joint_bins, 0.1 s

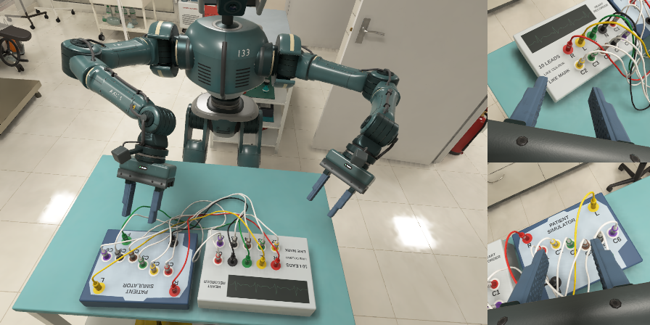R joints 107 26 -106 84 66 -70 76, 647 -141 187, 64 -13 -76, -21 -98 -1, 51. L joints 100 59 -92 84 110 -59 -23, 595 273 203, 45 -47 -76, -72 -69 0, 50. Torso joints 369. Base. Camera 981 55 708, -71 4 -71, -3 100 9

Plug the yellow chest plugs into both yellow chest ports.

128 128 128 128 128 128 128 117 128 128 128 128 128 128 128 115 128 128 128 128
